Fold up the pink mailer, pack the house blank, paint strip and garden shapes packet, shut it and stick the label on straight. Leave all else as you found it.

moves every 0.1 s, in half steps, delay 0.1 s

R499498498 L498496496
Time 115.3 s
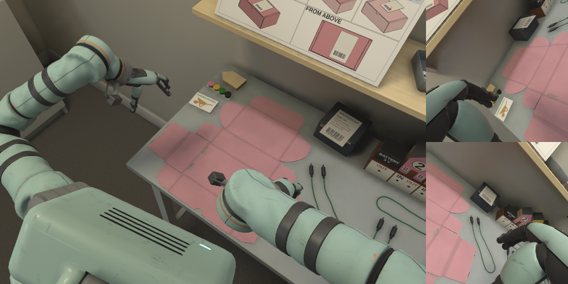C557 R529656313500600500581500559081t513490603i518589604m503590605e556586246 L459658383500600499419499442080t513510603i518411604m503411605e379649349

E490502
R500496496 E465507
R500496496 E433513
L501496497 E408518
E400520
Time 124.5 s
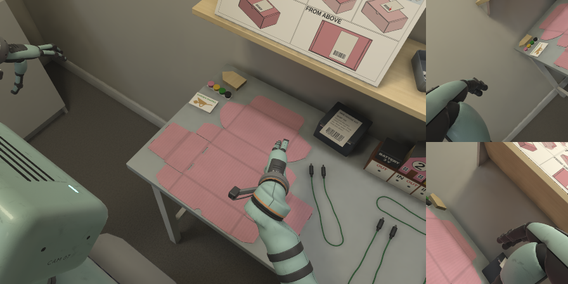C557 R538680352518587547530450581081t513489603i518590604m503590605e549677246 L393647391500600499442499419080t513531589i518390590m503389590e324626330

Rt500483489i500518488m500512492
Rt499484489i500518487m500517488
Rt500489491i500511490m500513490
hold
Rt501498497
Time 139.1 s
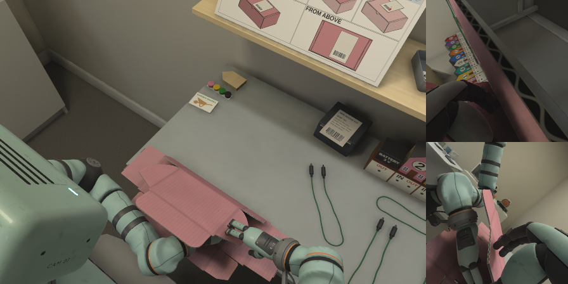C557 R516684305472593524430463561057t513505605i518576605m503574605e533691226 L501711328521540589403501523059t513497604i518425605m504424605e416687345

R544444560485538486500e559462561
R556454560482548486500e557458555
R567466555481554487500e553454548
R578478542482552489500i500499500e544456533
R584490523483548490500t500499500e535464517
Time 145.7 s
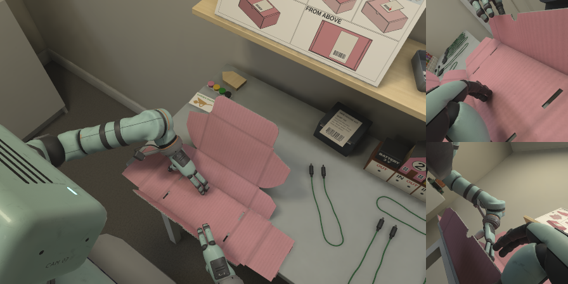C557 R495698306477572565476431568054t513506604i518573605m503573605e506689191 L479712354500600497418502558080t512522597i518400597m503399598e392680357

R545508470496486498500e576462479
R588512451493474498500e623434472 Lt500498501m502504503
R580496481496474498500
R548482525497478500500
R520478547496476498500
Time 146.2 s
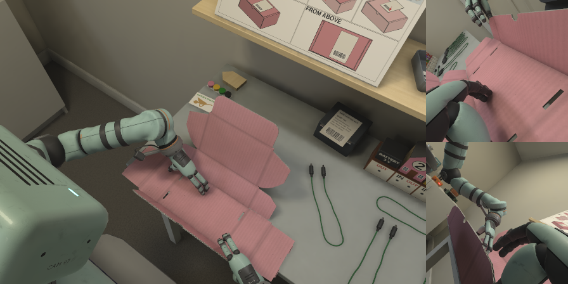C557 R508699301467574559464433565054t513506604i518573605m503573605e524680189 L479712354500600497419502558080t513522597i518400597m503400599e392680357

R503478555498472497500
R489482555498472497500t499501501 L498510497
R476488552498472497500t499502501
R461498546496476498500t499503501 Lt500498500
R451506538495482496500
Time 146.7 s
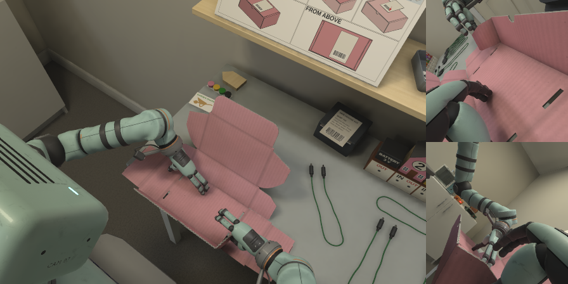C557 R505696317455577545446436555055t513505605i518573605m503573605e542681214 L479712354500600496419502558080t513521597i518400597m504400599e392680357

R447514526496486495500t499503500 Lm501503502
R445520513496486495500
R450522499496488495500 Lt501499501
R460520492498490497500 Lt501500501
R476512491499494498500t501501500
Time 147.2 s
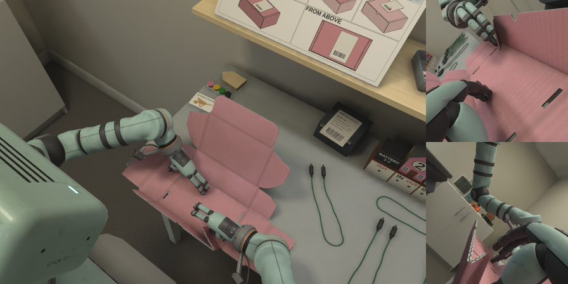C557 R491701319453581536436441550053t511507605i518573605m503573605e541684223 L479712354500600496419502558080t513521597i518400597m504399599e392680357

R491502494t501500500 Lt500500501
R514484502501504502500t502500500 Lt500499500
R534466510502510503500
R545450504504512505500t502499500
R549440496504512505500
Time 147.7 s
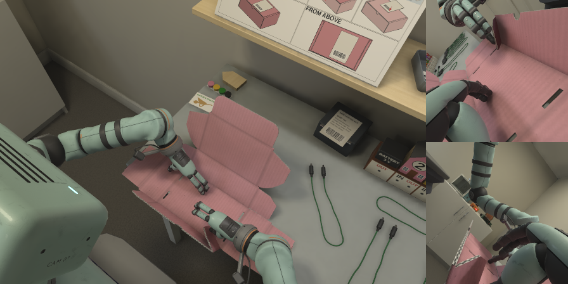C557 R496695320454579540440439552053t513507605i518573605m503573605e544682221 L479712354500600496419502558080t513521597i518400597m504399599e392680357

R540432490502510503500t500499500
R533430488504506502500
R561460482508498501500
R596494479513490501500
R612514490517488500500 Lt500500501
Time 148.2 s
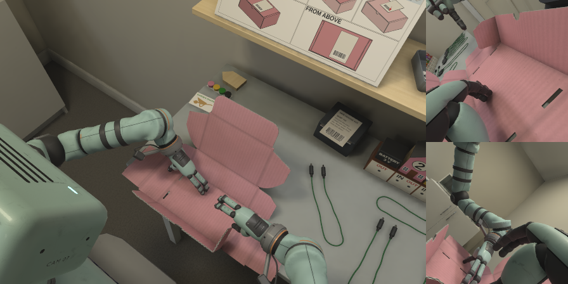C557 R513683317453576545442435549054t513506605i518573605m503573605e549674216 L479712354500600496419502558080t513521597i518400597m503399599e392680357

R612528507517486500500 Lm502504501
R601542530517486500500
R587552548516488498500
R561568560516488498500e489524604 Lt499500500m502503502
R529574563513490498500e467534611 Lt499499500
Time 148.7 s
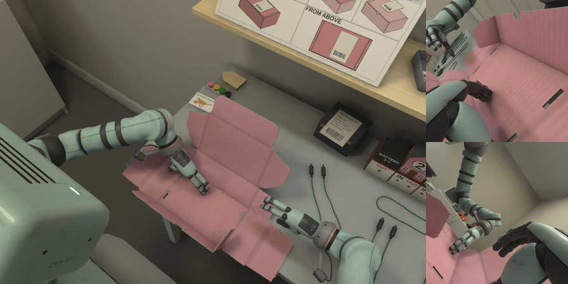C557 R538696326446567551437428530054t513506605i518573605m503573605e549678234 L479712354499600497419501558080t513522597i518400597m504400598e392680357

R487548554508494497500e459534582
R457514539 Lm501502503
R454486509495504496500
R460468482490506493500
R457464479485506493500
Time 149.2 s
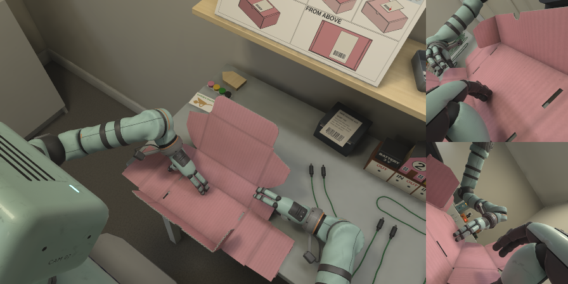C557 R532700333448568551435429528054t513506605i518573605m503573605e542684242 L479712354500600496419502558080t513522597i518400597m504399598e392680357

R451466491480506497500
R445474506476504500500
R443484517472502503500
R442496525479500498500t501502500
R444508531484500492500
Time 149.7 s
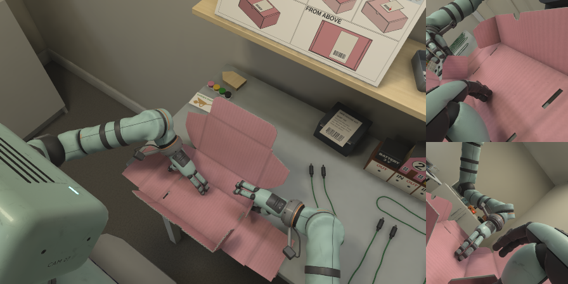C557 R516694334452580536434440546055t512505605i518573605m503573605e544682239 L479712354500600496419502558080t513522597i518400597m503399599e392680357

R451518538489500488500t501502500
R463524542491500487500t501502500
R477528539492500489500
R489530533493500490500
R495520521495500494500t500502500
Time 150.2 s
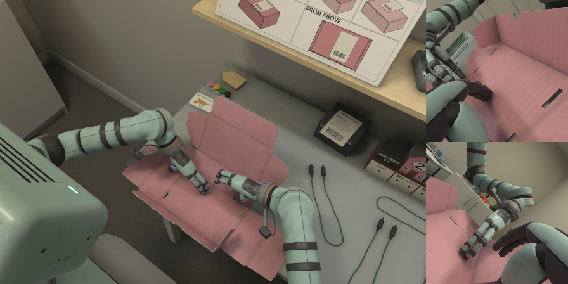C557 R508702344461588527429452551054t513506605i518573605m503573605e543682250 L479712354500600496419502558080t513522597i518400597m503399599e392680357

R500508510
hold
Rt498500500
hold
hold
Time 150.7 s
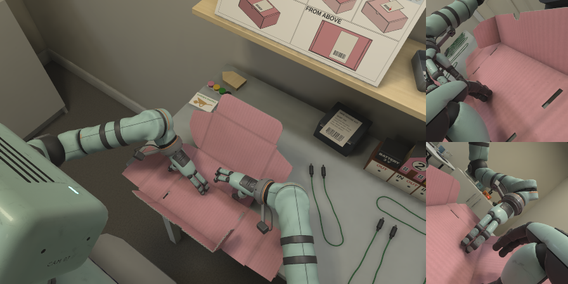C557 R508703345462588527428453551053t514507605i518573605m503573605e542682252 L479712354500600496419502558080t513522597i518400597m503399599e392680357

R503478483504500505500
R507456465507500510500t498499500
R518442457508500511500
R527430458509500513500
R525424470508500511500
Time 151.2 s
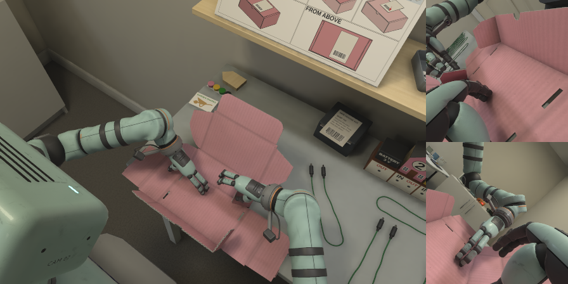C557 R511691337455584532432445549054t512506605i518573605m503573605e546680243 L479712354500600496419502558080t513522597i518400597m503399599e392680357

R522432472506502508500t500497500i500503500m500503500
R518470440506514505500t501491500i500509500m500508500
R517510401509526506500t501486499i500513499m500513500
R515528385512532506500t501483497i500516497m500516498
R513532389511532505500t500485495i500514495m500515496e417526353
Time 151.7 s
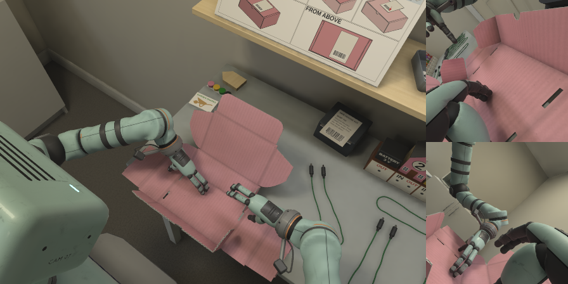C557 R517686318458578546444437554079t513494604i518586605m503586605e543682217 L479712354500600496419502558080t513522597i518400597m503399599e392680357

R509536394511534505500t500490496m500510497
R508540400509534506500
R506544406509534506500 Lt501500500
R503548413511534505500i500501500 Lm502503501
R501552420511534505500
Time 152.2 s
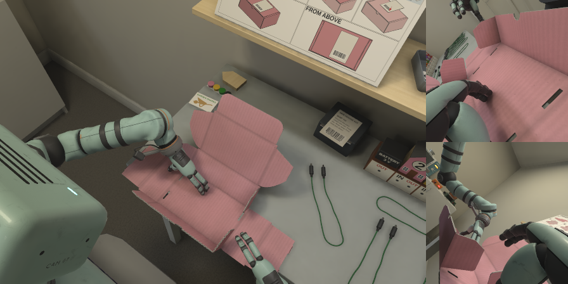C557 R520697292472570565467429562081t513484600i518595601m503595602e510684186 L479712354500600496419502558080t513522597i518400597m503399599e392680357

R498558430509532506500
R494566440509534506500
R493570453510534503500
R489572468510534503500
R487572482509534506500e420504529 Lm502503503
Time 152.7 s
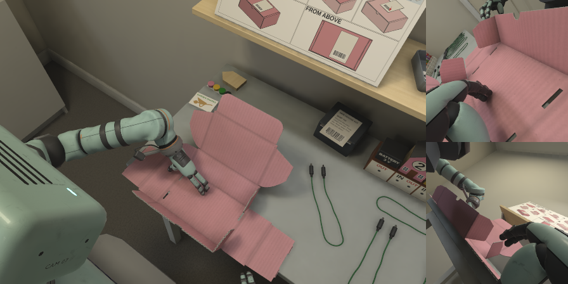C557 R519715278493562578490422561081t513484600i518595601m503595602e476684184 L479712354499600497419501558080t513522597i518400597m503399598e392680357

R484572495509534506500e432508540
R486566508508530504500 Lt500499500
R499542526504518502500
R514518539
R522502541
